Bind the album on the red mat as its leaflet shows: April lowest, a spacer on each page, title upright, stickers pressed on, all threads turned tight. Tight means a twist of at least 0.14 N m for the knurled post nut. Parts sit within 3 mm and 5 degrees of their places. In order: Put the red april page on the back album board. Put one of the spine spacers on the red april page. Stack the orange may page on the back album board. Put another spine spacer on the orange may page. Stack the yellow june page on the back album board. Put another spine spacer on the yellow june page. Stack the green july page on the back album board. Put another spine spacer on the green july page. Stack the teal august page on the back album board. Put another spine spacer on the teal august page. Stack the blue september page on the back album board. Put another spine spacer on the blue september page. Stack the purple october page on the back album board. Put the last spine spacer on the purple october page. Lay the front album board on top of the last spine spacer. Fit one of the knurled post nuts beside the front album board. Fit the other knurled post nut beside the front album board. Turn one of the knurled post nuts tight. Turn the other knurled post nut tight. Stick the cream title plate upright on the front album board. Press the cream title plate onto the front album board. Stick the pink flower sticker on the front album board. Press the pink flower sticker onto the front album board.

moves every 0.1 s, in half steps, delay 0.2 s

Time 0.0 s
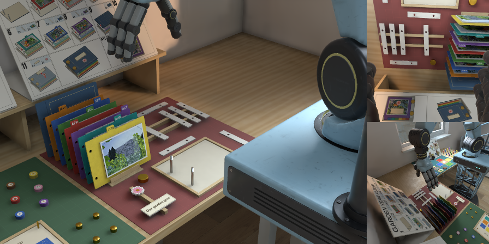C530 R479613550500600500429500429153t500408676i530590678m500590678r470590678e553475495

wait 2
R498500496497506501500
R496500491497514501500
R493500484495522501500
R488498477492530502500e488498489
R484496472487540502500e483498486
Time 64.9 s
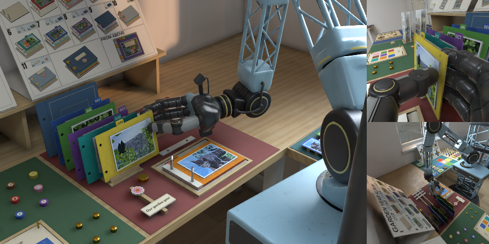C530 R484656525410506456458518589000t500505668i530525677m500525677r470525677e559539537

R577498578e514510513
R580500577e504516515
R580500577498500499500e504518515
R579498572494500495500e499516513
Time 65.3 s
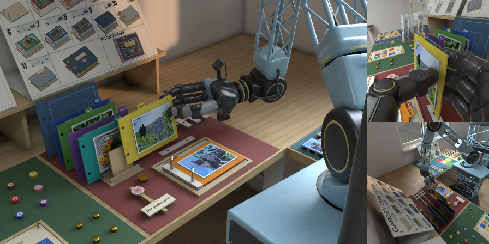C530 R496654537410506456458518589000t500505668i530525677m500525677r470525677e562538537

R571498551480500480500e510500502
R563498530467500466500e514484489
R551496509460502458500e503474477
R539498496460502456500
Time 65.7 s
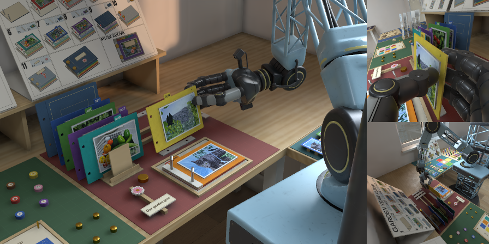C530 R513654550411513455461534586000t500505668i530525677m500525677r470525677e564539538

R529500484460502456500
R524500480459502455500
R519500478459500455500
R514504473460500456500
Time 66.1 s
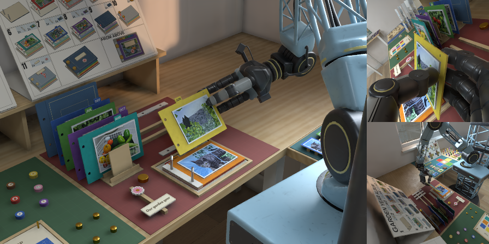C530 R520654548417526451479567572000t500505668i530525677m500525677r470525677e562533532

R509508469460500456500e458488477
R504508462459500455500
R500508461459500455500
R498512460462500457500
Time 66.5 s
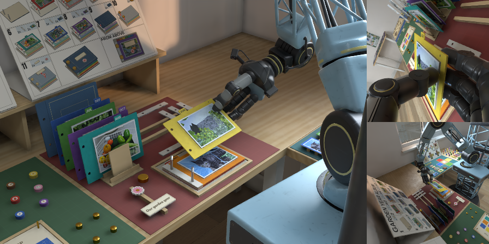C530 R523656542426535443504587549000t500505668i530525677m500525677r470525677e554531528

R494520460470500465500
R486528463480500476500
R488522477490500489500
hold
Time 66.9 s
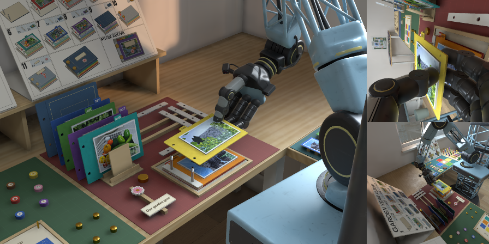C530 R522659534435539435525592530000t500505668i530525677m500525677r470525677e549531526

hold
hold
hold
R500506500
R500514500
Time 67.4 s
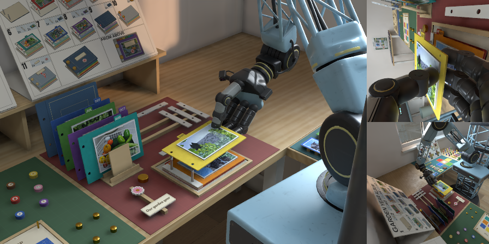C530 R521661533436539434528592528000t500505668i530525677m500525677r470525677e546532526

R500518500
R501516498501500498500
R499516497505500493500
R497516497509500489500
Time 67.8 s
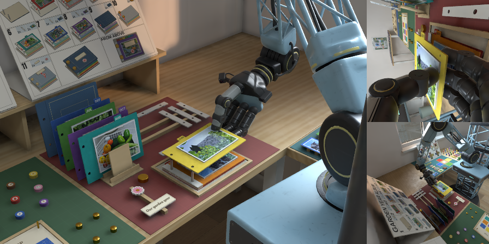C530 R521663533436539434528592528000t500505668i530525677m500525677r470525677e546534528

R495516496511500490500
R497514497510500491500
hold
hold
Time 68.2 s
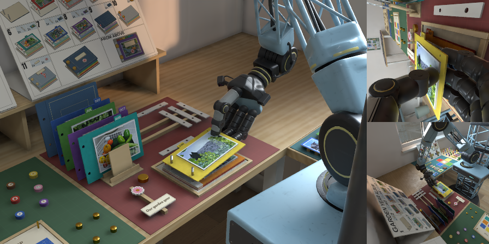C530 R521667532438546436533589532000t500505668i530525677m500525677r470525677e544533525

R502500501501500498500
Re492502499
hold
hold
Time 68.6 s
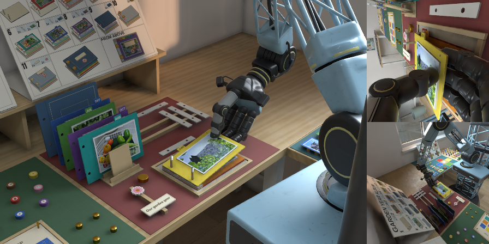C530 R520668532439549438535587535000t500505668i530525677m500525677r470525677e543532524

hold
R504500506t500506498i500493498m500493498r500493498
R511500514t500500499i500499500m500499500r500499500
R524496526t500499500i500501500m500501500r500501500
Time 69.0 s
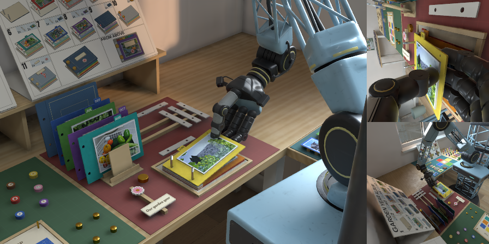C530 R521668532439549437535587535000t500504668i530525677m500525677r470526677e542532524

R531490533502498501500
R522470534509488500500
R504454526518478499500m500499500r500499500
R482462516530464500500t500492503m500499500r500499500
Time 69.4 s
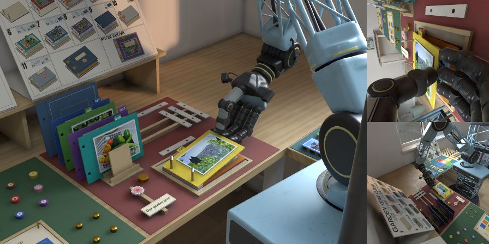C530 R525666538441550437534586537000t500503668i530526677m500526677r470526677e545532525

R472488509537456501500t500484506m500499501
R462506507539450500500t500480506i500499501r500499501
R460508506539450500500t500483505i500498501m500499501r500499501
R461508504541452501500t500489503m500498500r500498501e466476443
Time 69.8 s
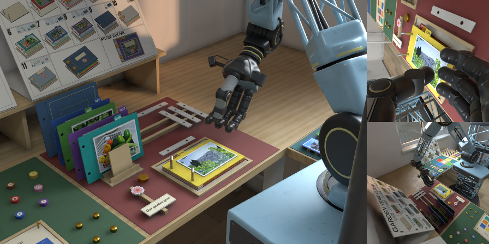C530 R522662540456563436521577561008t500494672i530526677m500526678r470526677e543526517

R463510505542452499500t500494502i500497500m500498500r500497500e470474441
R463510503542452499500i500497500m500497500r500497500e475474438
R462510503542452499500t500498500i500497500m500497500r500497500
R464510502540452498500i500497500m500497500r500497500
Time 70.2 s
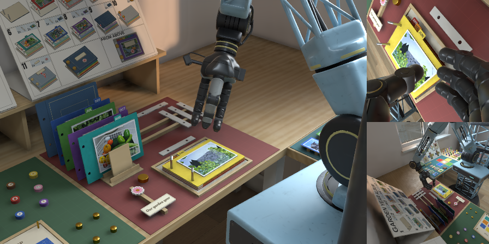C530 R514664542479582447492553584020t500481676i530523678m500524678r470523678e536520504

R462508501540452498500t500499500i500497500m500497500r500497500
R463510503541452501500i500497500m500497500r500497500
R462510501541450501500
R465512500541450501500
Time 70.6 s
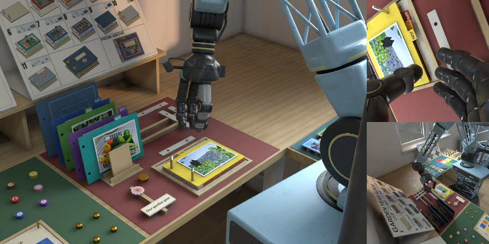C530 R508667542493593464466532589018t500480676i530520678m500520678r470520678e533516495

R465512500541454501500
R472518499535460500500
R478524499529470500500
R488520501516482498500
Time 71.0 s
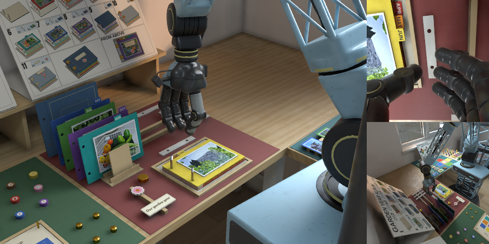C530 R501669543499599490438508578016t500480676i530519678m500519678r470519678e532512485

hold
R500500500502500501500
R500500500
hold
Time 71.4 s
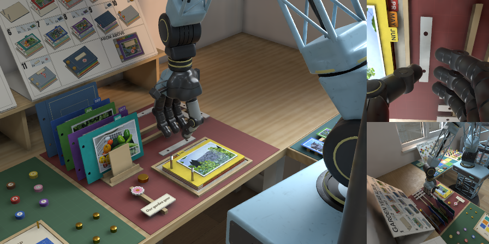C530 R499673544500600499429501571016t500480676i530519678m500519678r470519678e530512481

R502508501
R503524499
R501532498
R500526500
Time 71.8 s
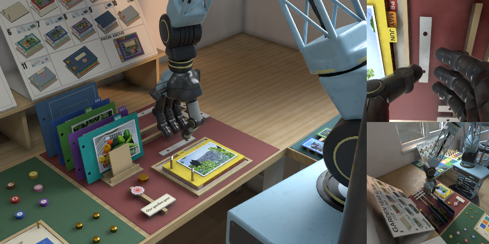C530 R499675543500600500429500571016t500480676i530519678m500519678r470519678e529513482

R500514500
R502506501
R500504500
hold
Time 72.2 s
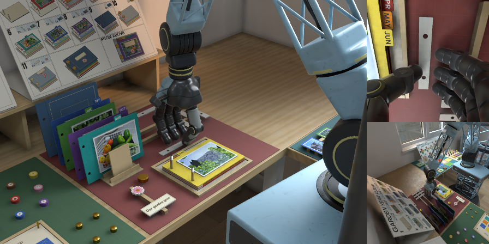C530 R499678543500600499429501571016t500480676i530519678m500519678r470518678e528514484

hold
Rt500503500i500497500m500497500r500496500
Rt500504500i500495500m500495500r500495500
Rr500495500
Rt500504500i500495500m500495500r500495500
Rt500504500i500495500m500495500r500495500
Rt500504500i500495500m500495500r500495500
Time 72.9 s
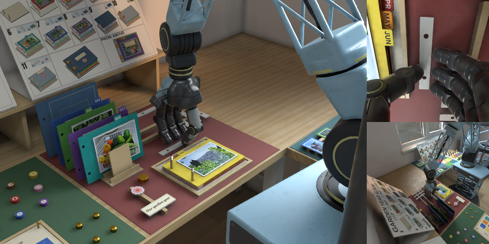C530 R499678543500600499429501571009t500482675i530514678m500515678r470514678e528514484

Rt500504500i500495500m500495500r500495500
Rt500504500i500496500m500496500
Rt500504500m500497500
Rt500504501
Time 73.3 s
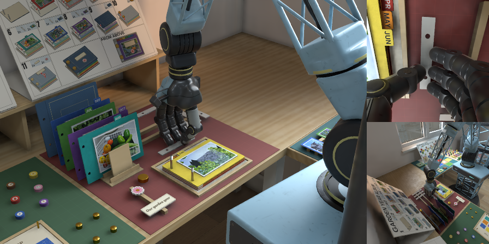C530 R499678544500600499429501571000t500486675i530509678m500509678r470509678e528514484

Rt500499500m500499500
Rt500503499i500497499m500496499r500497499
Rt500507497i500495498m500494498r500495498
Rt500510496i500494498m500493497r500494498
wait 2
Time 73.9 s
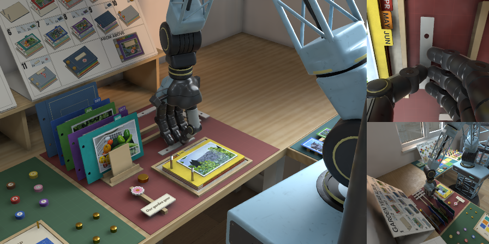C530 R499678544500600500429500571000t500488676i530507678m500508678r470507678e528514484

R501498498
R501484498
R502472490500510500500
R506466476500526500500
R508470462500542500500
R510476452500552500500
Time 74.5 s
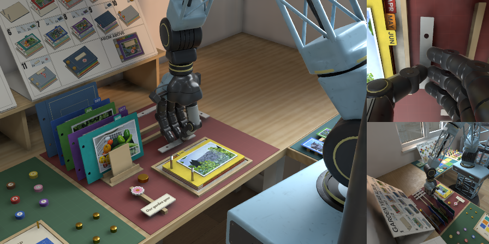C530 R499673542500600500435500576000t500488676i530507678m500507678r470506678e530512480

R511482446500558500500e516480455
R512486444500560500500e526478466
R513486447498562499500e539478476
R513484447498560499500e546478481
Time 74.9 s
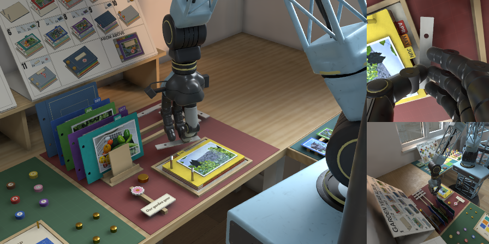C530 R502669531500600500470500595000t500488676i530506678m500508678r470506678e534507471

R513484447498560499500e545478478
R511484446500560500500e541478477
R511484446500562500500e541482477
R511484446498562499500e542482475
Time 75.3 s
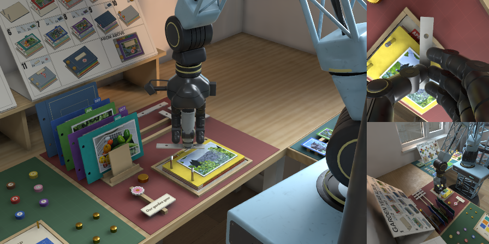C530 R504666520500600500512500599000t500488676i530506678m500508678r470506678e543502466

R512484444498560499500e543484477
R511484446498560499500e543484477
R509490449500554500500e534488482
R502500455500544500500e518494488
